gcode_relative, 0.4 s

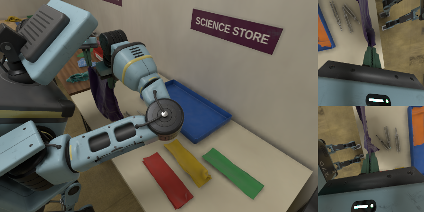R 398 -36 325, 2 36 -93, 100 -5 0, 2. L 413 214 324, -10 -23 -97, -89 46 -2, 2. Base. Camera 119 -638 714, 53 58 -62, 75 -66 2

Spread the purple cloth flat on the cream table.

T1 G91 G1 X-8.1 Y-1.9 Z-2.1 A0.0 B0.0 C0.0 S0.0
T2 G91 G1 X-9.6 Y-1.6 Z-2.7 A-2.5 B1.5 C12.8 S0.0
